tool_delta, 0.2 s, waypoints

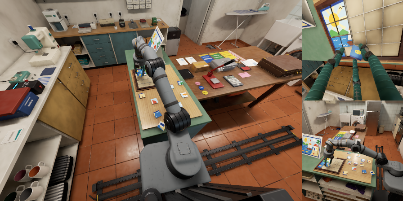R -97 567 768, -7 95 31, 70 27 -66, 56. Base. Head -10 52. Camera 646, 0 79 61, 100 0 0

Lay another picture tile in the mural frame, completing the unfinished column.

R503470510507506465495 B500500500 E500500
